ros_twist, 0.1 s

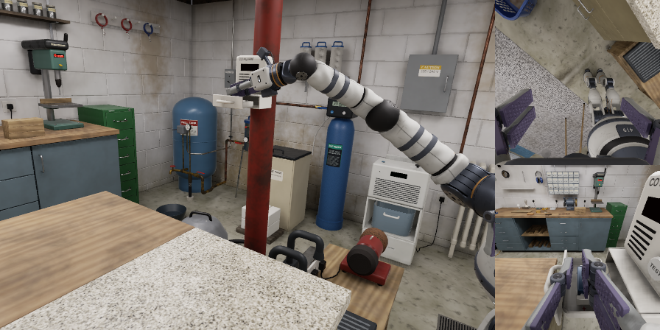R 620 -502 391, 67 -67 -32, -71 -70 0, 13. L 365 220 225, -12 0 -99, 0 -100 0, 120. Camera 756 445 432, -19 -94 -27, -98 18 4

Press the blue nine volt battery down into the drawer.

right_twist: {linear: {x: -0.052, y: 0.049, z: 0.082}, angular: {x: 0.00, y: 0.00, z: 0.00}}
right_gripper: {position: 0.013}
left_twist: {linear: {x: 0.000, y: 0.000, z: 0.000}, angular: {x: 0.00, y: 0.00, z: 0.00}}
left_gripper: {position: 0.120}
